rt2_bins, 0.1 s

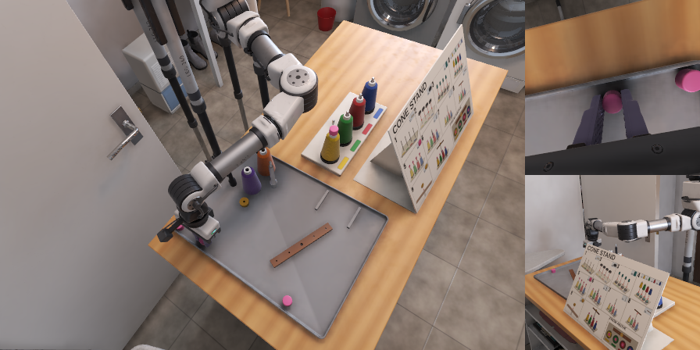R 656 -433 22, 5 -17 -98, -95 -31 0, 23. Base. Camera 1020 -397 820, -45 23 -86, 60 79 -11

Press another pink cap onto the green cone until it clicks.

0 128 130 137 128 128 128 254 128 128 128
